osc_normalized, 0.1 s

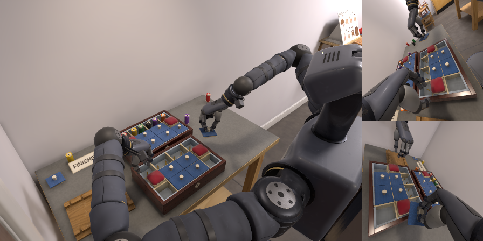R 446 -49 160, -3 11 -99, 80 60 4, 4, tips 14 36 125, 24 56 126, 6 54 125, -10 42 56, -22 42 51. L 488 269 153, 0 0 -100, -23 97 0, 28, tips 15 -25 124, 23 -69 126, 6 -68 125, -10 -40 66, -21 -39 59. Base. Camera 11 584 776, 55 -58 -60, -73 -69 0

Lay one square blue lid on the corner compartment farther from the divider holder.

[-0.048, 0.091, -0.031, 0.008, 0.001, 0.169, 1.00, 0.000, 0.000, 0.000, 0.000, 0.000, 0.000, 0.000, 0.000, 0.000, 0.000, 0.000, 0.000, 0.000, 0.000, 0.000, 0.000, 0.000, 0.000, 0.000, 0.000, 0.000, 0.41, 0.000, 0.000, 0.000, 0.000, 0.000, 0.000, 0.000, 0.000, 0.000, 0.000, 0.000, 0.000, 0.000, 0.000, 0.000, 0.000, 0.000, 0.000]
